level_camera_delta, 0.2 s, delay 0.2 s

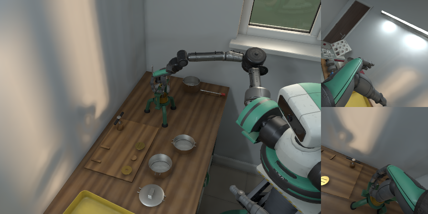R -14 841 1134, -9 98 -16, -88 0 47, 17, tips 14 31 124, 24 62 125, 7 64 126, -10 40 66, -21 39 59. L 127 529 306, -73 4 68, 68 15 72, 96, tips 15 12 123, 21 -106 124, 4 -106 125, -13 -107 122, -28 -104 102. Base. Camera 1068, 0 64 76, 100 0 0

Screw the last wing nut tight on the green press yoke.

R498499501500569501498t502501500i500500500m499498499r500500500l500500500 L500500500 B500500500
